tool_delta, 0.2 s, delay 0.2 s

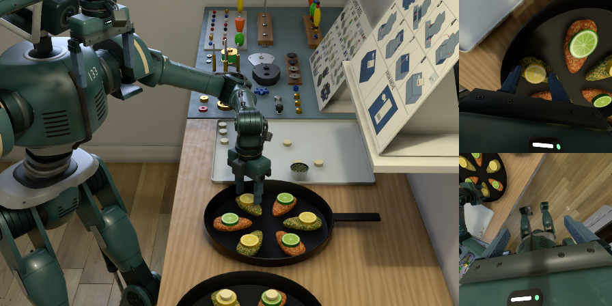R -247 539 1170, 0 100 0, -66 0 -75, 110. L 43 972 1353, 0 100 0, 68 0 -74, 54. Base. Camera 1014, 0 53 85, 100 1 0

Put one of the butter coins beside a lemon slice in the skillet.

R500500500 L539493476500500500497 B500500500
